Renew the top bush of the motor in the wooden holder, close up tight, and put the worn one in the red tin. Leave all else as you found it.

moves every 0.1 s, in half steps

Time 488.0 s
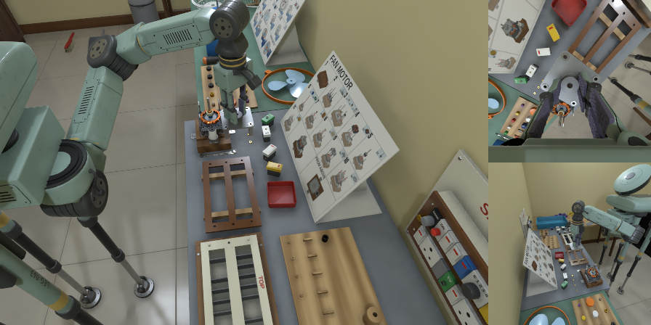C549 R489637414500600500427500431029e408610438

R434498597e415494502
R436496596e430508504
R439498596e434502498
R442498588e438486488
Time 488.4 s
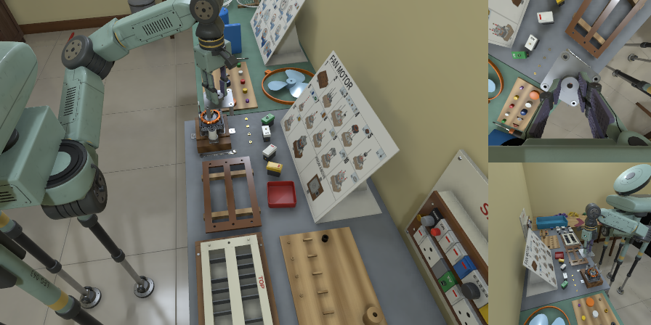C549 R474637438500600499427500432029e392610439

R446498581e448492490
R459504565
R469514549
R482526527
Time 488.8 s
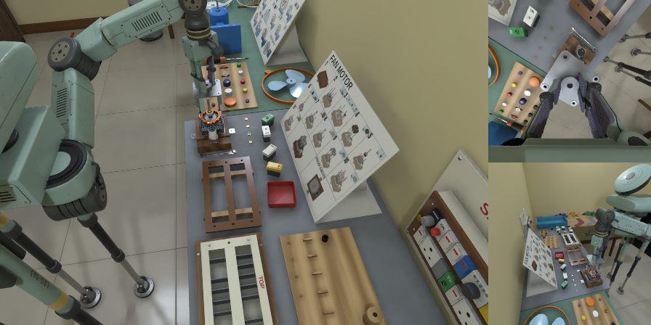C549 R465639451500600500427500431029e383610438

R492536510
R497536503
R500528500
R500514500
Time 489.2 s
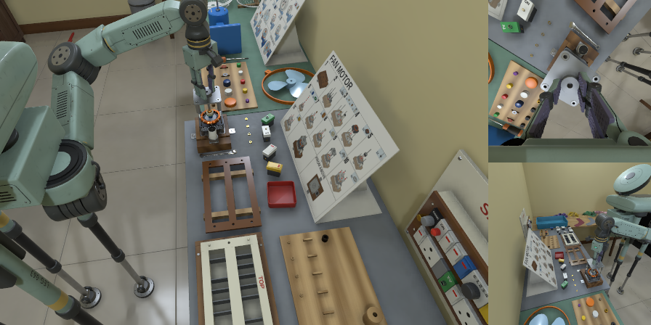C549 R465646452500600500427500431030e381614439

hold
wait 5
R500502500
R501506501
R501510501
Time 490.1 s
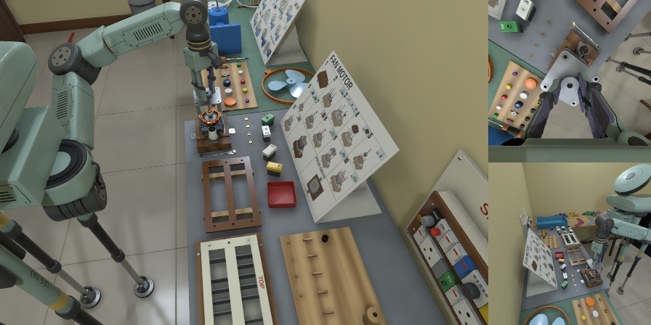C549 R465647452500600500427500431029e380615439

R501510499
R500510500
R500510500e493492495
R500510500e493484493
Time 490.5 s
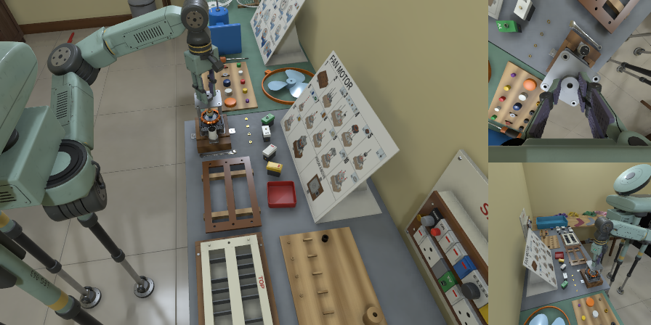C549 R465650452500600500427500431030e380615439

R500508500e493484493
R500508500e495490494
R500510500
R500510500
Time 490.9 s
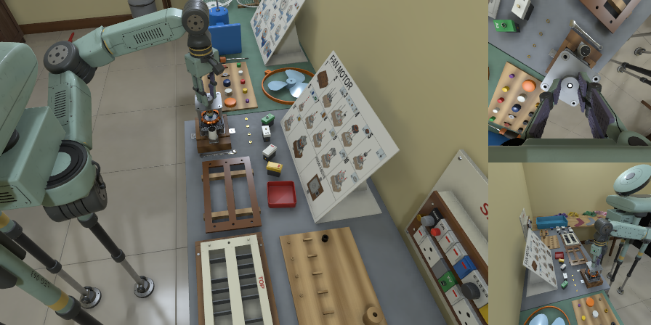C549 R465651452500600500427500431029e379613438

R500510500
R499508501
R499508501
R500510500
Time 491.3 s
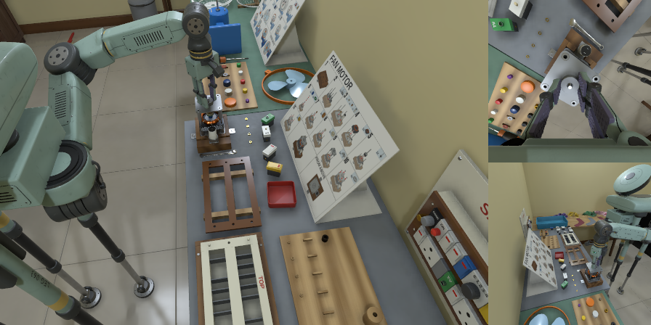C549 R465654452500600500427500431029e378614438

R500510500
R500510500
R500510500
R501510499
